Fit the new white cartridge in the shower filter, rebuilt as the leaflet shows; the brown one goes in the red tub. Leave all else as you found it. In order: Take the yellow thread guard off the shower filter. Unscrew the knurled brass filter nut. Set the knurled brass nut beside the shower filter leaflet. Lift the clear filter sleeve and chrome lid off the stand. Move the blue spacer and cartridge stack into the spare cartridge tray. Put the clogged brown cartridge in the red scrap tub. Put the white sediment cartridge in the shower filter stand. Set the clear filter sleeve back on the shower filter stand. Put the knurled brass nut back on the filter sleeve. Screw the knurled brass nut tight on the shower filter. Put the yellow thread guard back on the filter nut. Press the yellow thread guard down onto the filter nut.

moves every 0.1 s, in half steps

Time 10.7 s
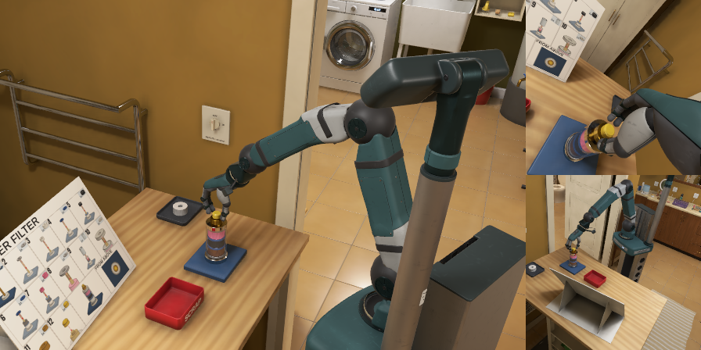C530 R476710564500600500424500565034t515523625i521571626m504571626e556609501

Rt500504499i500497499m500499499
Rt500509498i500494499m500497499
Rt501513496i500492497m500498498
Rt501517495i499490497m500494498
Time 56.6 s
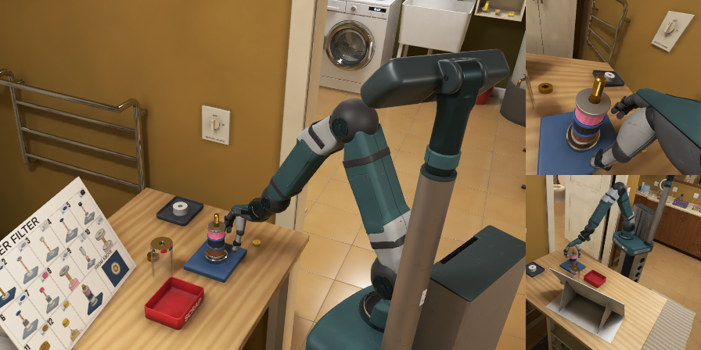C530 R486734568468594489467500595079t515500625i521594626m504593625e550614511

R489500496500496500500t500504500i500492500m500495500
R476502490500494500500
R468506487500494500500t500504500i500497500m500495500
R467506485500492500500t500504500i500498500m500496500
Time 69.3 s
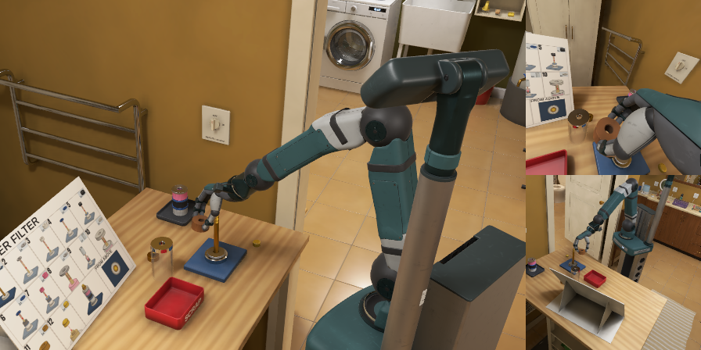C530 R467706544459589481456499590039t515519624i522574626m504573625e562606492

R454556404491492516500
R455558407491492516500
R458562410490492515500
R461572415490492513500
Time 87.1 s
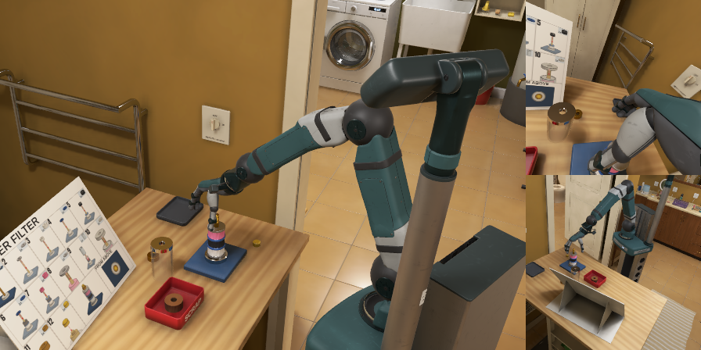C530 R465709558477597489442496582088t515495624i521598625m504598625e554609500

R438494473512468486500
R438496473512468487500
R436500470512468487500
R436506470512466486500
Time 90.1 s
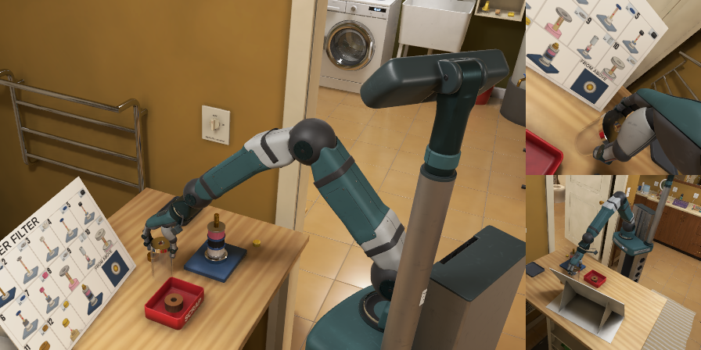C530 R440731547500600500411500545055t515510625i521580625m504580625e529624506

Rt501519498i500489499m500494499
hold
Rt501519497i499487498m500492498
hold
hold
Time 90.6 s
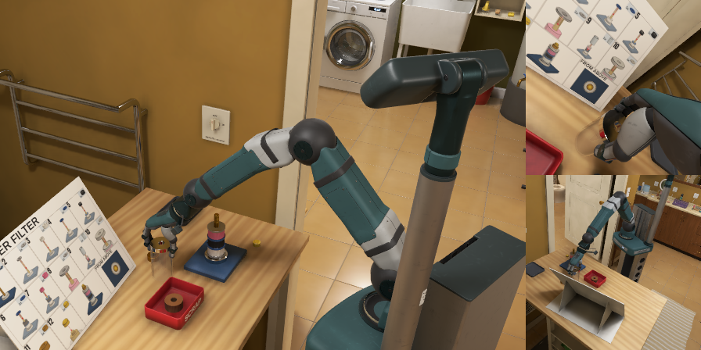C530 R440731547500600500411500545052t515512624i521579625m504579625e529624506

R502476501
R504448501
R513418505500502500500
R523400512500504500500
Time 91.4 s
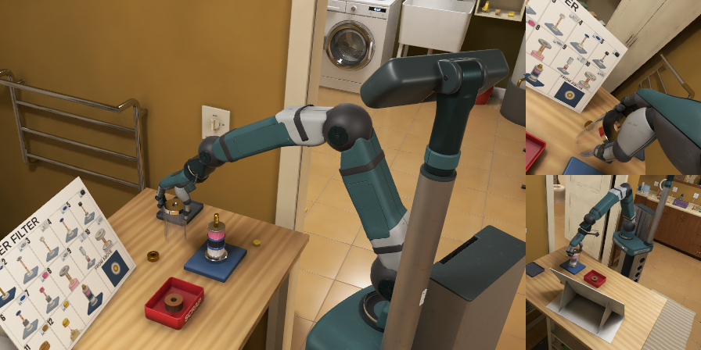C530 R451700552500600500414500551052t515512624i521579625m504579625e547612500

R572420535498514499500
R577426539499514497500
R582438542501516498500
R584456542500516500500
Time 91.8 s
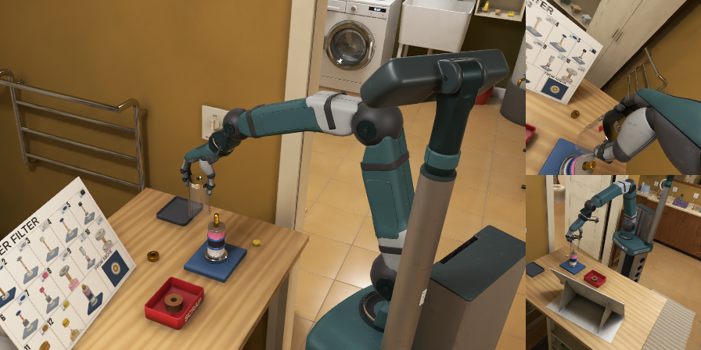C530 R465686559500600500419500558052t515512624i521579625m504579625e560606495

R563494532500512500500
R533526520499506497500
R513528512499504497500
hold
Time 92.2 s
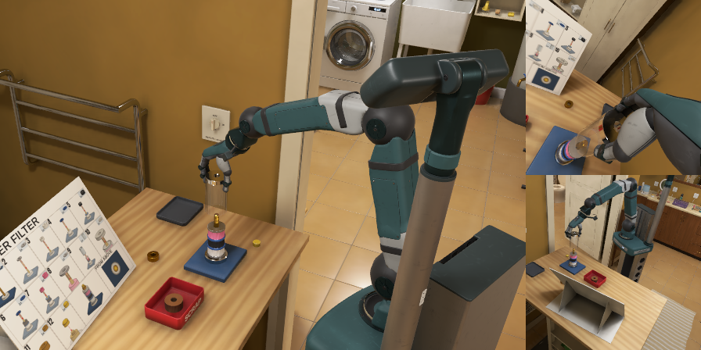C530 R475687564500600500424501565052t515512624i521579625m504579625e564606494

hold
hold
R499516502
R500532500
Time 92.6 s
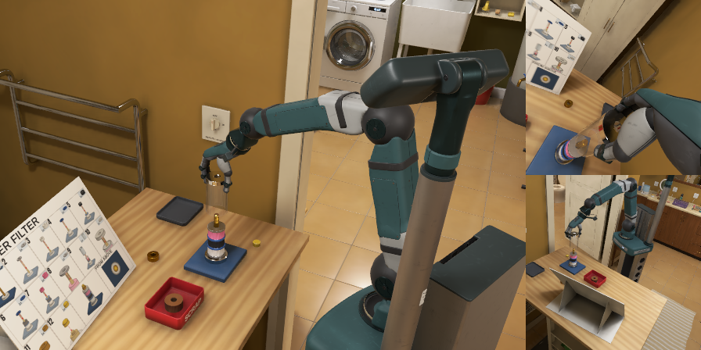C530 R476688564500600500424501565052t515512624i521579625m504579625e563606494

R500544500
R501546498
R501538498
R501528498
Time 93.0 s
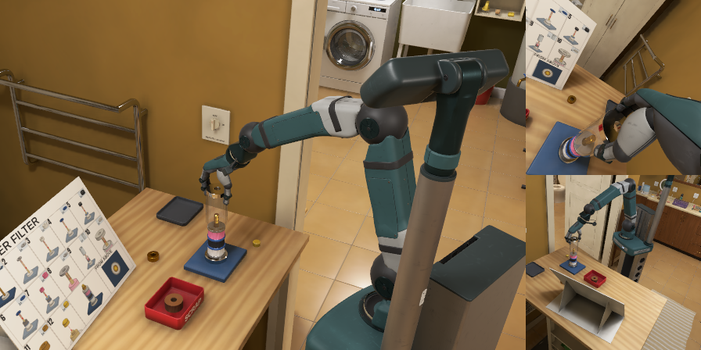C530 R476697564501600499424501565052t515512624i521579625m504579625e561607497

R500522500
R500518500
R500512500
hold
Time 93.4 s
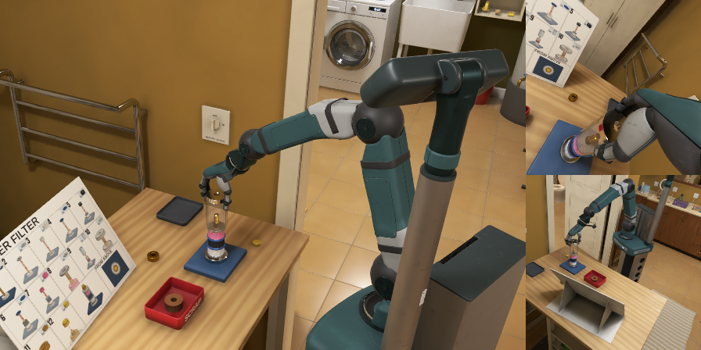C530 R476701564500600500424501565052t515512624i521579625m504579625e559607498

hold
hold
R500516500
R502536501
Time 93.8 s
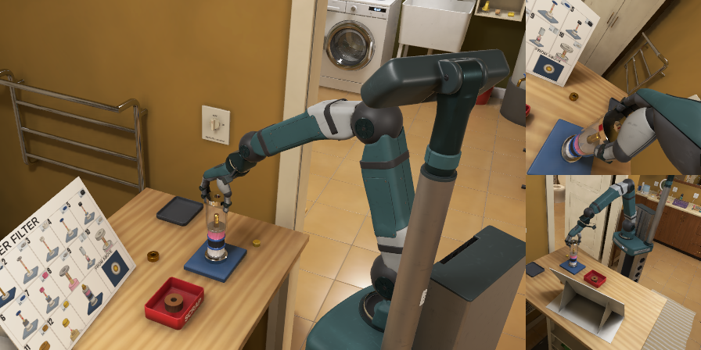C530 R476704564500600500424501565052t515512624i521579625m504579625e559607498

R500546500
R500548500
R500548500
R500548500
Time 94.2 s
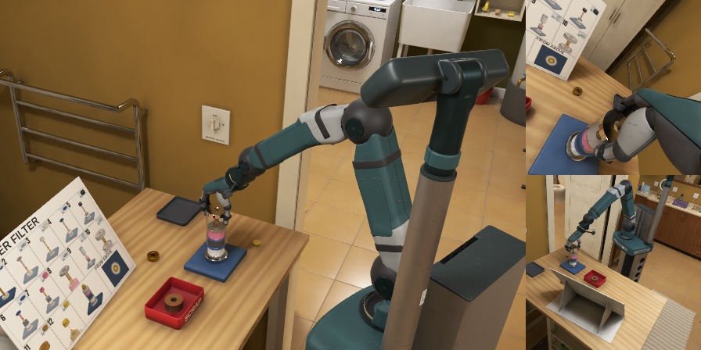C530 R476714564500600499424501565052t515512624i521579625m504579625e555609502

R500546500
R503542499
R500532500
R500522500
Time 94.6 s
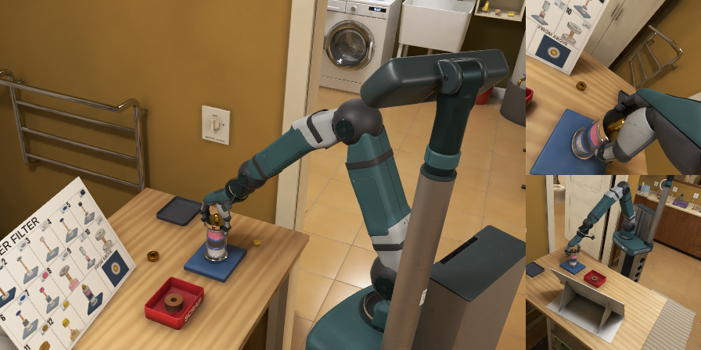C530 R476722564500600499424501565052t515512624i521579625m504579625e551612505

R500510500
hold
hold
R500500500t500515498i500491499m501494499
Rt500505500i500497500m500498500
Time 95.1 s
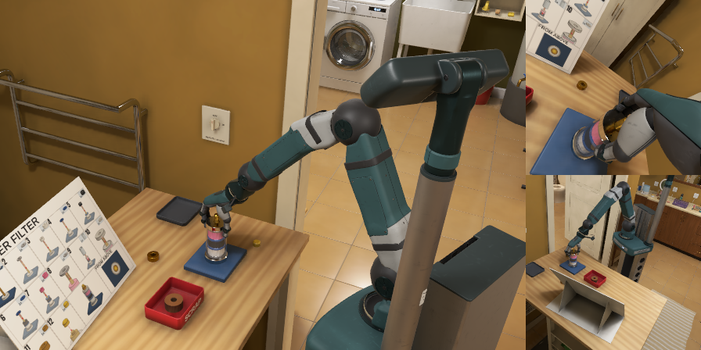C530 R476723564500600500424501565053t515512624i521579625m504579625e550612505

Rt500499500i500501500m500501500
Rt500497500i500503500m500503500
Rt500495500i500505500m500505500
Rt500485500i500517500m500518500
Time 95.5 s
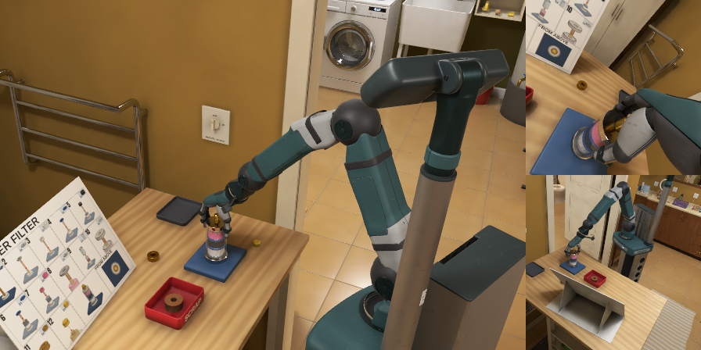C530 R476723564500600500424501565061t515507624i521583625m504583625e550612505

Rt500487500i500515500m500515500
Rt500492500i500510500
hold
hold
R500496500t500501500
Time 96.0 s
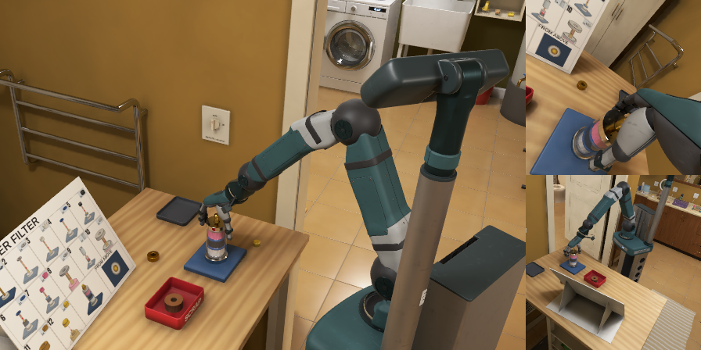C530 R476723564500600500424501565085t515497625i521597625m504596625e550612505

R500482500
R500462500
R500440500
R500426500
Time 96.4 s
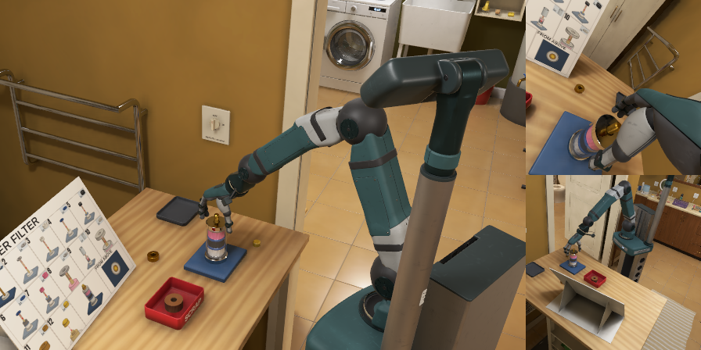C530 R476716564500600500424500565084t515497625i521596625m504597625e554610503

R500434500
R500454500
R500476500
hold
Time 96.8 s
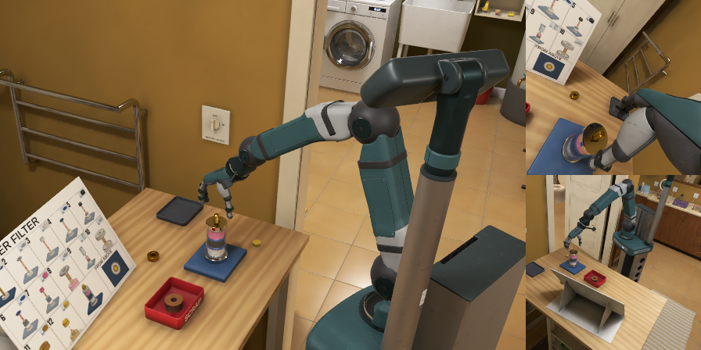C530 R476705564500600500424500565084t515497625i521596625m504597625e558608499

hold
hold
Rm500499500
Rt500498500i498503500m500486498
Rt500494499i496506499m501460482
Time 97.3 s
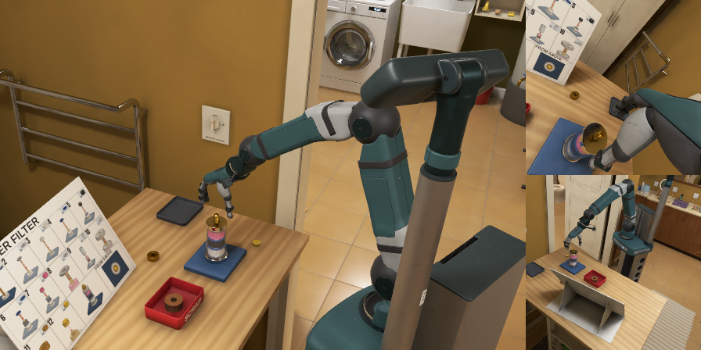C530 R476705564500600500424501565083t515497625i521597625m504593625e558608499

Rt500492499i495508499m502453464
Rt500492499m502464453
Ri498503499m502484466
hold
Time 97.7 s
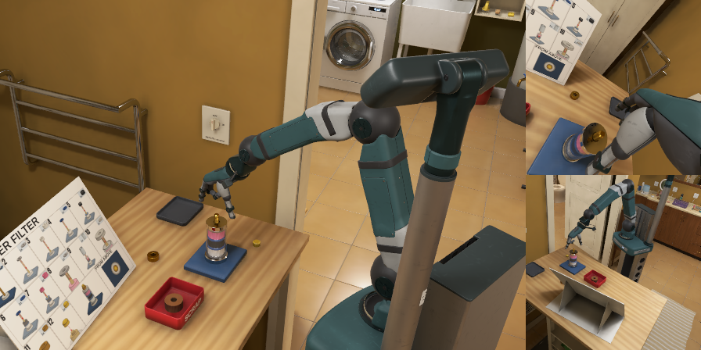C530 R476705564500600500424501565072t515488623i516605624m506545579e558608499

Rm500499495
hold
hold
R485494500500498500500t500514502i499485502
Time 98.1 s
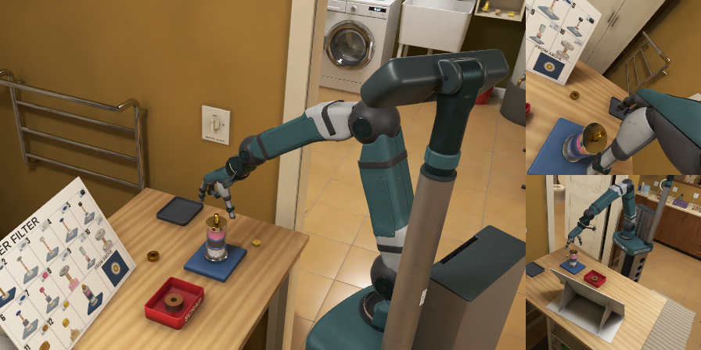C530 R476705564500600500424501565072t515488623i516605624m506544574e558608499

R467492502500494500500t500516502i499482502
R444508501500492500500t501515501i500484501
R425530500500490500500t500510500i500490500
R416546501500490500500t500508500i500496500
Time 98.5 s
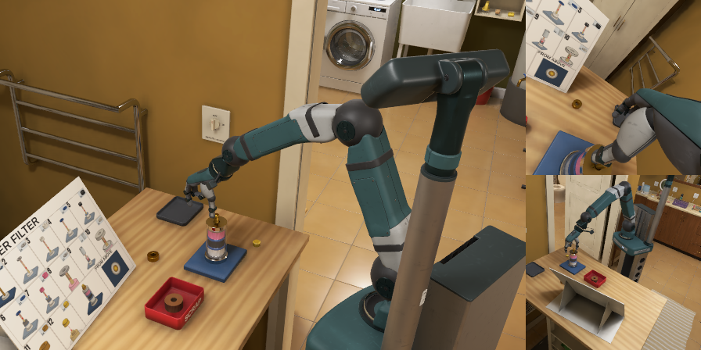C530 R463708564501600500420501560044t515506625i515585625m506544574e551611503

R416552501501490503500t500505500i500497500
R418552501501492503500
R418556500499492502500i500497500
R420560500499492502500t500507500i501491500m500500498
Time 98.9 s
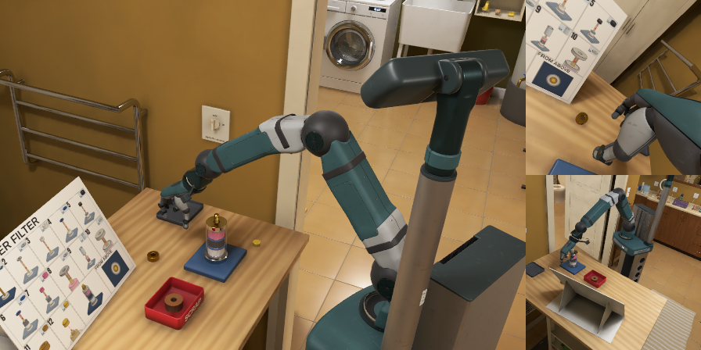C530 R445720565501600499416501555039t515510625i515583626m506544574e536621510

R425564500501492503500t500500499i500497500m500499500
R434568499501494503500t500508499i500492499m500500498
R442570499501496503500t500497500i500505500m500500501
R461562500
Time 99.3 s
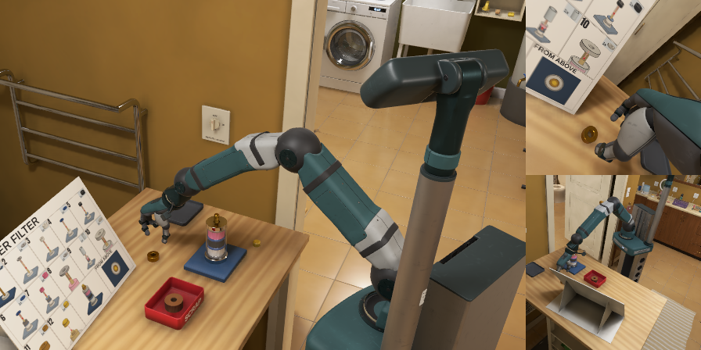C530 R432735565501600500414501551033t515513624i515579625m506544573e524634515

R481546499i500507500
R494524500t500498500
R498508499500500500500
hold
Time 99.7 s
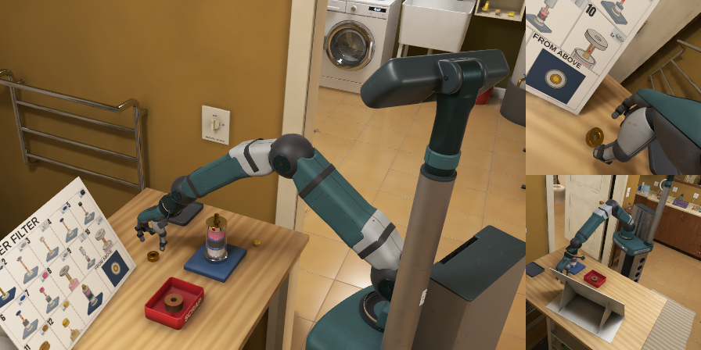C530 R430739565500600500414501551038t515510625i515583625m506544574e520638516

hold
R503518497t500501500i500499500
R504538495t500506500i500494500
R501548496t500504500i500496500
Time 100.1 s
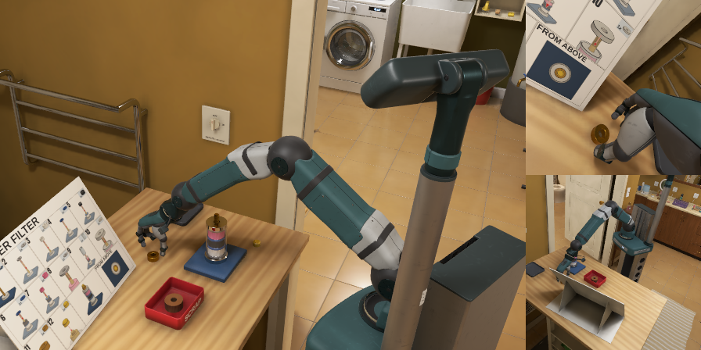C530 R431744564501600499414501551034t515513625i515580625m506544574e519640516

R500542500t500506500i500494500m500500499
R500526500502498501500t500499500i500499500m500500501
Rt500499500i500501500
R500500500500500500500t500499500i500502500m500500501
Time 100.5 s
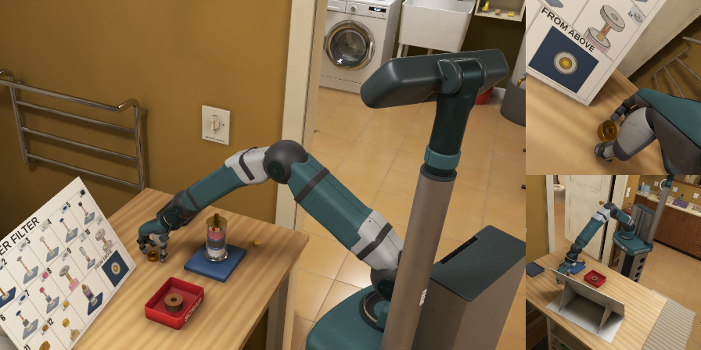C530 R431749564500600500414500551032t515514625i515579625m506544575e518643517

hold
hold
Rt500506500i500494500
Rt500512500i500488500
Rt500512500i500488500
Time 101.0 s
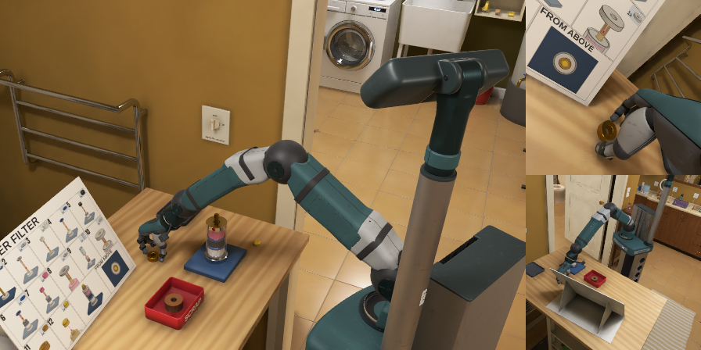C530 R431749565500600500414500551025t515519625i515574625m506544575e518643517

Rt500501500i500499500
Rt500505499i500496499m500500498
Rt501509498i501491498m500500497
Rt501515497i501486497m500500497
